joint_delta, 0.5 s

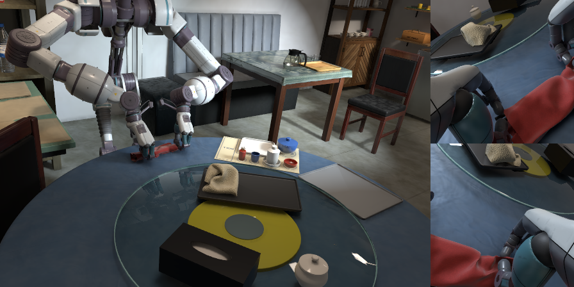R joints 100 42 -109 104 43 -52 82, 687 -96 14, -16 9 -98, 99 7 -15, 0, tips 24 48 134, 27 68 136, 9 56 79. L joints 54 40 -58 113 18 -70 67, 650 82 8, 1 -15 -99, -100 -3 -1, 0, tips 25 -42 134, 28 -71 134, 9 -55 79. Torso joints 483. Base. Camera 2048 -608 794, -76 48 -43, 49 86 9

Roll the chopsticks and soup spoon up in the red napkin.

R497512505526468488520501t501507497i501493497m500500500 L502502503511504490499499t500495497i500503499m500500500 B500500500
